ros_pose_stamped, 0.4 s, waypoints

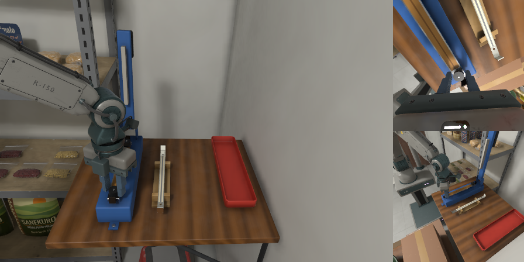R 512 203 88, 0 0 -100, 90 -44 0, 33. Base. Camera 636 -307 575, 12 84 -53, 99 -10 7
pose: {position: {x: 0.5124, y: 0.2030, z: 0.0884}, orientation: {x: -0.850, y: -0.527, z: 0.001, w: 0.001}}
gripper: {position: 0.0329}
base: {forward: 0.0000, left: 0.0000, turn_left: 0.000}

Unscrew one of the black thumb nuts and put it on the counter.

pose: {position: {x: 0.5135, y: 0.2025, z: 0.0893}, orientation: {x: -0.912, y: -0.409, z: 0.001, w: 0.000}}
gripper: {position: 0.0209}
base: {forward: -0.0002, left: 0.0000, turn_left: 0.000}
